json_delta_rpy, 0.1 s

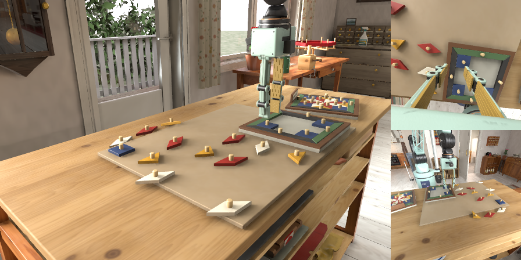R 588 286 932, -1 -2 -100, -1 -100 2, 56. Camera 152 1123 1198, 63 -70 -35, -75 -67 -2

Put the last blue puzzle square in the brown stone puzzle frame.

{"arm": {"position": {"x": 16.3, "y": 24.1, "z": 0.8}}}
